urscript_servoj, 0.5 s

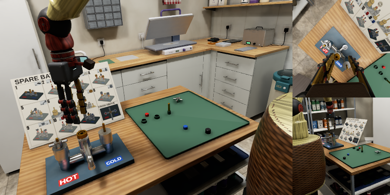R joints -40 35 26 67 1 51 -5, 569 454 194, 0 1 -100, 70 -71 -1, 52. Torso joints 371. Base. Camera -20 533 486, 78 -46 -42, -54 -84 -7
servoj([-0.6968, 0.6138, 0.4476, 1.1719, 0.0088, 0.8973, -0.0905])
rq_move(154)
set_torso([0.371])
set_base([0.000, 0.000, 0.0000])

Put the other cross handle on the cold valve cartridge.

servoj([-0.5271, 0.5284, 0.5171, 1.2939, -0.0019, 0.7990, -0.3640])
set_base([0.000, 0.000, 0.0003])
